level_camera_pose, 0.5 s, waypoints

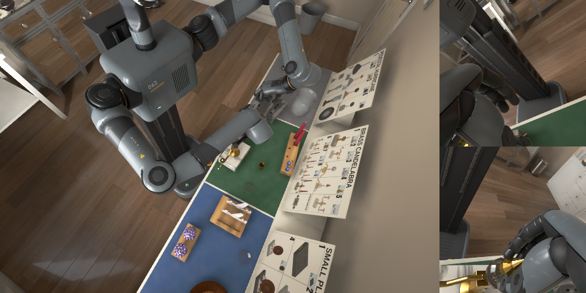R 74 802 452, -2 100 -1, -40 1 92, 22, tips 16 26 124, 25 64 125, 6 65 125, -13 40 67. L 208 727 603, 0 100 1, 96 1 -28, 45, tips 17 -16 124, 26 -77 125, 6 -78 125, -13 -40 67. Base. Camera 996, 0 89 45, 100 0 0
R519700363498600499460501592022t500500500i500500500m500500500r500500500 L552682401500600501596501472045t500500500i500500500m500500500r500500500 B500500500

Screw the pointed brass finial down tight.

R518700363499600500541500591005t501515496i499492498m500494498r500500497 L552682401500600501596501472046
